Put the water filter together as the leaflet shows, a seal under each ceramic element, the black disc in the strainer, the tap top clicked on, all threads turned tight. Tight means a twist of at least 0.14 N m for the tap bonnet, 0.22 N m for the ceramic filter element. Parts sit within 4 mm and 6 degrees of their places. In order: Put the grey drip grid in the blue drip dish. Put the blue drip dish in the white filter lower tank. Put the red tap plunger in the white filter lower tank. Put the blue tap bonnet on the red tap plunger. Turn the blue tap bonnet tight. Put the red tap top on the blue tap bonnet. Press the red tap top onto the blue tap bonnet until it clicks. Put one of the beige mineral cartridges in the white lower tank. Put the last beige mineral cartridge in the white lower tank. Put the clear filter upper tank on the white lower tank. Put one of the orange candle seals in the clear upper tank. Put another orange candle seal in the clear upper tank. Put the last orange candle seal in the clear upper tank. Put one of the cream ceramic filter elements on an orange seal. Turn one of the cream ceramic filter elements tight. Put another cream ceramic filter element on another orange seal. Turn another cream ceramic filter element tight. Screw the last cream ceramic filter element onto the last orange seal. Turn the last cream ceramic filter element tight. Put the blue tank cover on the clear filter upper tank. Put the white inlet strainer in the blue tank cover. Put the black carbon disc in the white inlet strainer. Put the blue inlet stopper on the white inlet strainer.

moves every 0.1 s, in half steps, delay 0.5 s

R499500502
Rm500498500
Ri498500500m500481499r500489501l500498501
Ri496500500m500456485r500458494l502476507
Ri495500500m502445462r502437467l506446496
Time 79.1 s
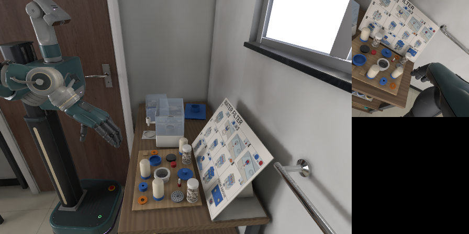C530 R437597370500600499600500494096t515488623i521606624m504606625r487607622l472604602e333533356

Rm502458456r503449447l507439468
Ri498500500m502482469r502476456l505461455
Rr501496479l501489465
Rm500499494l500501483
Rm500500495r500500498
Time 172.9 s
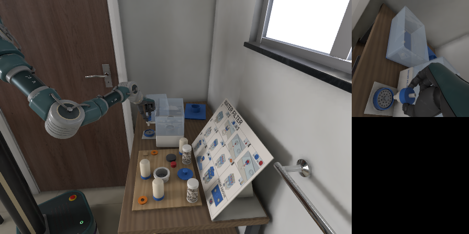C530 R459634472523597493529500596015t511526624i515567625m506545563r490543556l478542551e408582377

R496498499500498500500t500499500i500501500
Rt500499500i500501500
Rt501498500i500501500
Rt501498500i500501500
R498496501t501494500i500504500m500499502r500499501l500499501
R499484502500502500500t502495500i500506500m500499505r500499502l501498503
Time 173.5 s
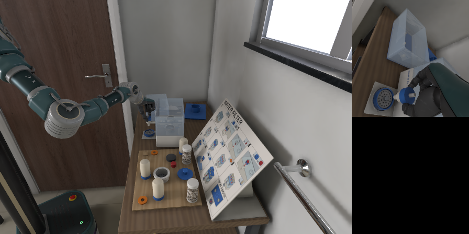C530 R459634472523597493528500596017t511525624i515569626m506545563r490543556l478542551e408582377

R499466502t502496500m500499506r500498506l501498505
R498444501500502500500t502499500i500501500m500500506r500499504
R495430496500504500500t501501500i500497500m500500506r500499507
R488426478502516499500t501501500m500500505r500499505l500500502
R478438454504530499500t501501500r500499503
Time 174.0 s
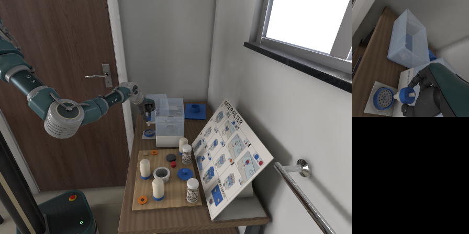C530 R459633471523597493528500596024t512520624i515574626m506544565r490542557l478541552e409582377

R469470428508544502500r500500502l500500502
R465502413510554501500m500500501r500500501l500500502
R469518406512560501500
R479522408512560501500
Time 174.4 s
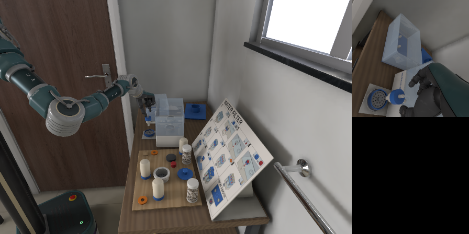C530 R459622471523597493531500595025t514519624i515574626m506544572r490541563l479539556e410578374

R500528408510560501500
R520534410510560503500
R548538414510558503500
R571542421508554500500
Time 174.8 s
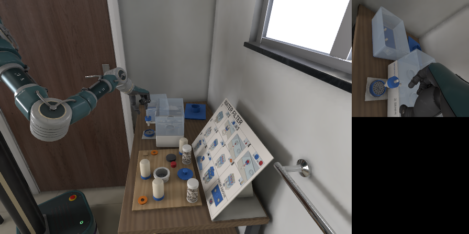C530 R453617455520598492561494579024t515520624i515573626m506544574r490540566l478539559e402575359

R588542428508550500500
R594542434508546500500
R596542436506544500500e513526535
R593540438506544500500
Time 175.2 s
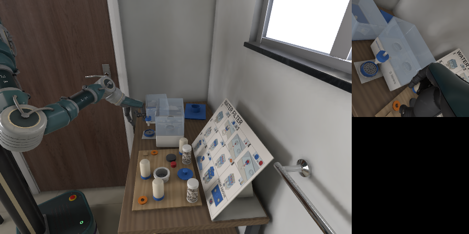C530 R455623436515599493589489545024t515520624i515573626m507544574r490540566l478539559e393575351

R585536445506538500500
R569534456506532500500
R546538470504522499500
R526542483502514501500
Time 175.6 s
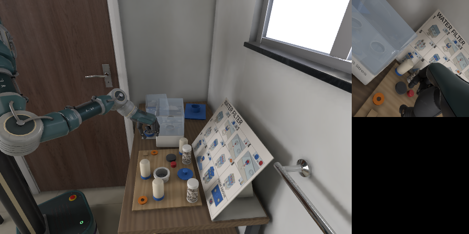C530 R474632421512599495599488510024t515520624i515573626m507544574r490540566l478539559e393581356

R510540493
R502530499499502498500
R498516499
hold
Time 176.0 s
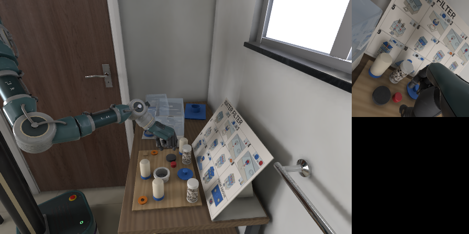C530 R491640410510599497598489483024t515520624i515573626m507544574r490540566l478539559e396586364

R498498501500500500500
R498498501
R498500501
R499510502
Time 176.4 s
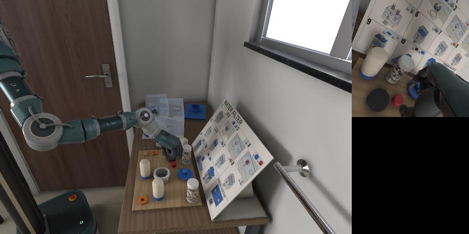C530 R494648408511599496597489479024t515520624i515573626m507544574r490540566l478539559e396588368

R501520502t500502500i500496499
R501528502
R499532502t501506499i501492498m500500498r500500498l501500499
R498528501t500499500i500501500m500500501r499500500l501500501
R496520501t500503500i500498500m499500500r500500499l501500500
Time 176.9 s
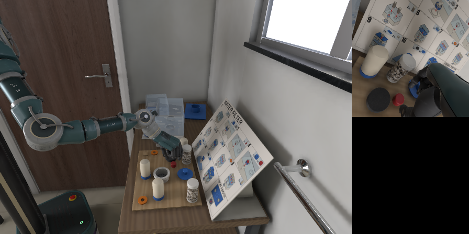C530 R494649408510599496597489479024t515520624i515573626m507544574r490540566l478539559e396589368

Rt500500501i500502501m500500501r500500501l500500501
Rt500507501i500494501
R498502499t500511500i500491500
R498502499t500506499i500496499
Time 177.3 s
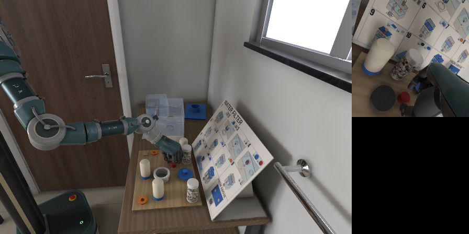C530 R494655409510599497597489479017t515524624i515568624m507544573r490540565l479539559e396591372

Rt501510497i501492497m500500498r500500497l500500498
R498502499500500500500t501513496i502489496m500500497l501500497
Rt501512497r500500497
Rm500500497r500500497l501501497
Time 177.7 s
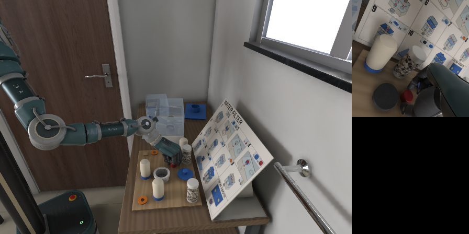C530 R494656409511599497597489479012t515527625i515565626m507544574r490540566l479539559e396591372

Rm500500497r500500497
R496498501m500500497r500500497l500500498
R493488502m500500497r500500497l500500498
R488476505500498500500t501509498i501491498m500500497l500500498
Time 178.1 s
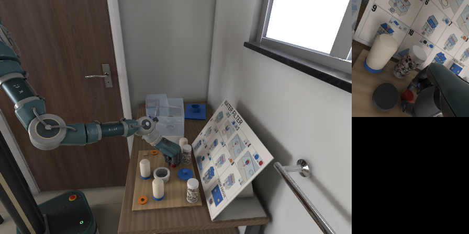C530 R494656409510599497597489479010t515529624i516564625m507544571r490540563l479539557e396591372

R470466518500496500500t501505499i501495499m500500497r500501498l500501498e493490475
R447462532500494500500t501504499i500496499m500501498
R426458547500494500500t501505499i501495499r499502500l500501500
R413454554500492500500t500506499i500493499
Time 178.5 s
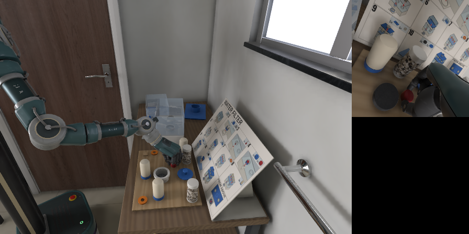C530 R494656409510599497597489479010t515529624i516564625m507544568r490540560l479540554e395591372

R408452559500492500500t501508498i501492498r500501499
R405450560500492500500t501509498i501491498m500500499l500500499e478500481
R407450562500490500500t501510497i502490497r500501498
R411450564499490502500t501511497i502489497m500500499
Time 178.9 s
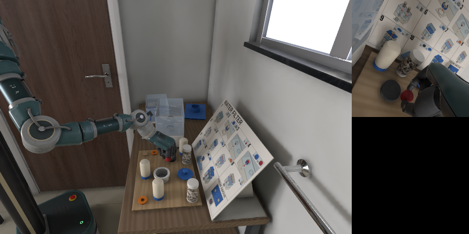C530 R482647417511599497598489483012t515528624i516565625m507545565r490542558l479541553e392590366

R422450575499490502500m500500499l500501499
R439450588500488500500i501489497
R470456604500486500500r500500499
R497462610499484502500t500509498i501491498
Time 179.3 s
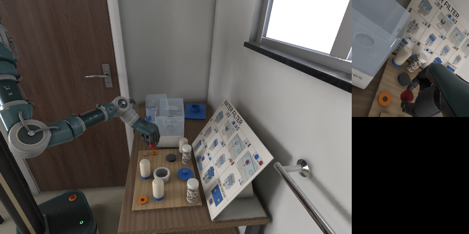C530 R465638427512599498599488489011t515529624i515565625m507545564r490542557l478541552e387591362

R521466608501484502500t500505499i501494499e550508587
R531472601502486501500t500504499i501495499m500500501r500500501l501499501e549500583
R530480584500488500500m500500502r500499502l501499502
R522488567500490500500t501506499i501493498
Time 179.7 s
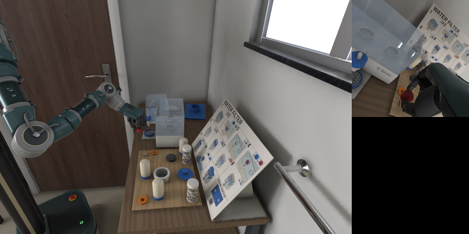C530 R452627448511599499599489499011t515529624i515564625m507545563r490543556l478542551e388596371

R511502541t501508499i501492498
R503516518t500505499i500495499
R499514504i500496499m500500501
Rr500500501
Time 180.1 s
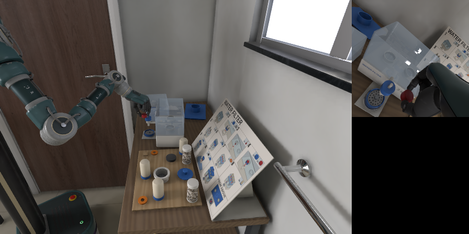C530 R458623466510599499599490508011t515528624i516565625m507545564r490542557l478541552e397597389

R498500499501498498500
hold
hold
hold
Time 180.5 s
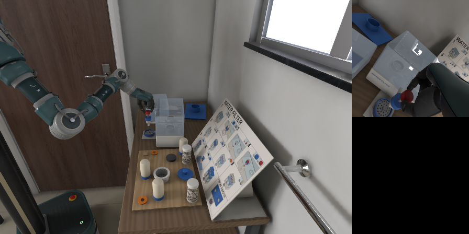C530 R460625472510599500599490510011t515528624i515565625m507545565r490542558l479541553e398597394

R496500501501500496500m499499501l500499501
R494500500502500492500
R494504500
R496506501
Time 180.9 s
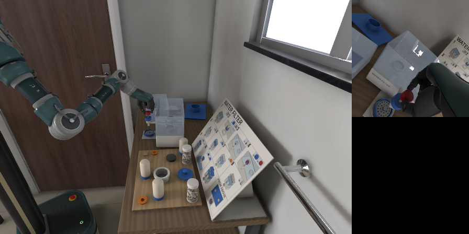C530 R460625472511599500599489511011t515529624i515565625m507545566r490542559l479541553e398597394

R498508501
R498508501
R498508499
R498508499
R498508499
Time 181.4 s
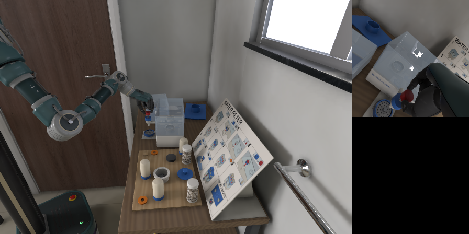C530 R460626472514599501598486511011t515529624i515565625m506543566r490542559l478540554e397598393

R496508501
hold
hold
Ri501494498
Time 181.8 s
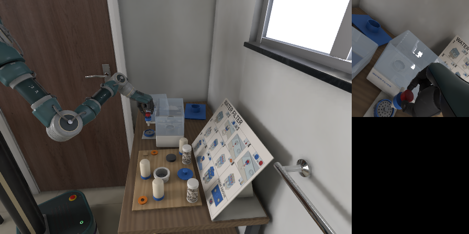C530 R460628472514599501598486511011t515529624i515565625m506543566r490542559l478540554e396598393

Rt500504499
Rt500503499i500495499
Rt500501500i500499500
R499498502t501500500i500501500
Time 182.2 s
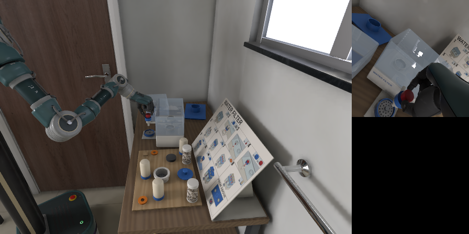C530 R460629472514599501598486511011t515529624i515565625m506543566r490542559l478540554e396599393

R498494499t500499500i500502500
R498490499t500498500i500502500
R497486497t500497500i500503500
R498484499
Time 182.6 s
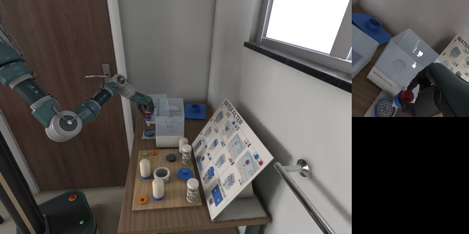C530 R460629472514599501598486511011t515528624i515565625m506544566r490542559l478540554e396599393

R498486499t500503500i500498500m500500508r500498507l501499506
R498486501t500505500i500496500
R498488501t500505500
R498490499t500505500i500496500l500500501
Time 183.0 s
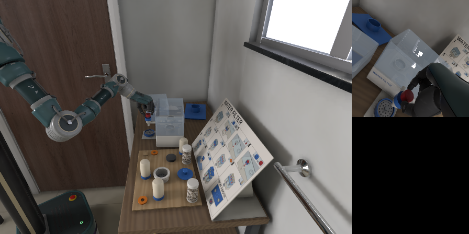C530 R460628472514599501598486511014t515526624i515567625m506544566r490542559l478540554e396598393

Rt500504500i500496500
R498498499t500504500i500496500
Rt500504500i500495500
Rt499504500i500495500
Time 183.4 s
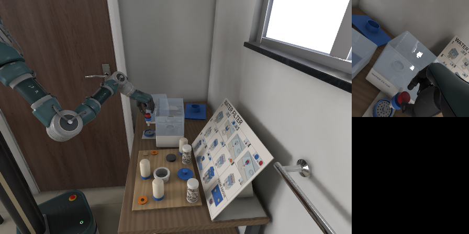C530 R460625472514599501598486511010t515529624i515566625m506543574r490540566l479539560e397598393

Rt500504500i501495500
R498502501t500504500i501495500
R496506501t500504500i500495500
R496510501t500504500i500495500
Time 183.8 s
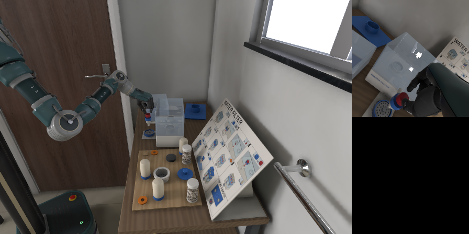C530 R460624472514599501598486511003t515534624i516561625m506543574r490540566l479539560e397598393

R496512499t500504500i501495500
R496516499t501504499i501495499m500500499
R496520499t501509497i502490496m500500497r500500498l500500498
R496520499t501511496i502490496r500500497l501500497
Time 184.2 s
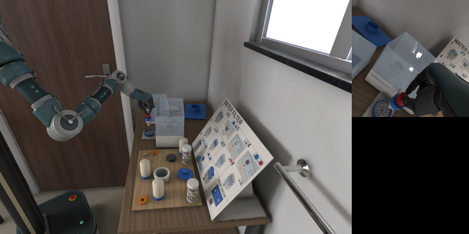C530 R460625472514599501598486511000t515539624i516555626m506543574r490540566l479539560e397598393

R496522499t500507499i500495499m500500497r500500497
R499518498t501504500i500499500m500500497r500501498l500501498
R500502500500500500500t500502500i499501500m500500499r500501500l500501500
R500502500t501507497i501494498m500500501
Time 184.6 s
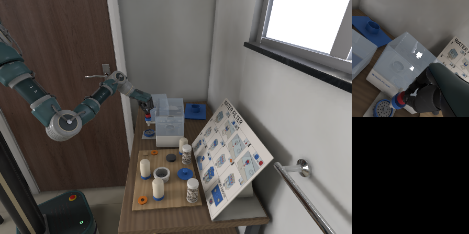C530 R459625472514599502598485511000t515540625i517551625m506544573r490540566l479539559e396598393

Rm501500500r500501499l500500499
R496504499498500499500t500503499i501500500m501500500r500500499l500500499
Rt500502499i500502500m500500501r500500501l500499501
Rt500503499i500501500m499500502r500499502
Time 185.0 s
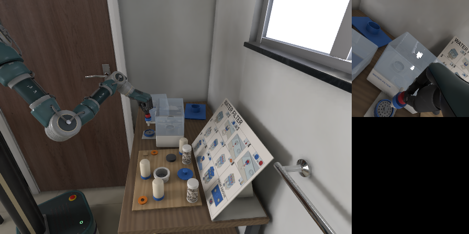C530 R459625472514599502598485511000t515541625i517552626m506544570r490540562l479540556e396598393

R496502499m499500502r500500502l500500502
R496492499m500500502r500500502
R497482497
R496482499i500501500l501500501
